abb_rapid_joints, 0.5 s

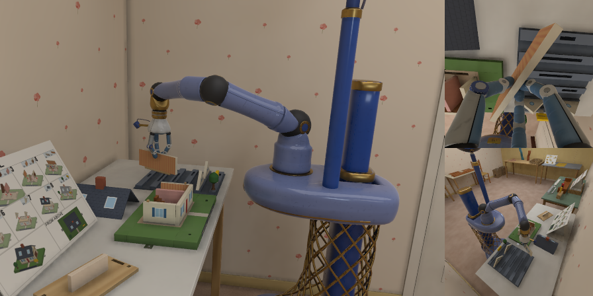R joints 144 -68 101 86 68 81 69, 586 -50 139, 1 1 -100, -43 -90 -1, 5, tips 0 -17 146, 4 5 145, -7 5 143. Torso joints 561. Base. Camera 157 1310 522, 12 -96 -24, -99 -14 5
MoveAbsJ [143.9,-67.9,101.0,86.3,67.9,81.1,69.4], vmax, fine, tool0;
g_MoveTo 5.2;
Set_thumb [0.0,-17.3,145.7];
Set_index [3.9,4.8,145.2];
Set_middle [-6.6,5.0,143.3];
Set_torso [560.7];
Set_base [0.0,0.0,0.0];

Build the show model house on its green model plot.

MoveAbsJ [138.6,-64.1,102.1,87.2,64.4,81.1,52.7], vmax, fine, tool0;
g_MoveTo 8.6;
Set_thumb [0.0,3.7,133.7];
Set_index [-14.1,-12.2,129.2];
Set_middle [12.0,-6.9,128.8];
Set_base [0.0,-0.1,0.0];
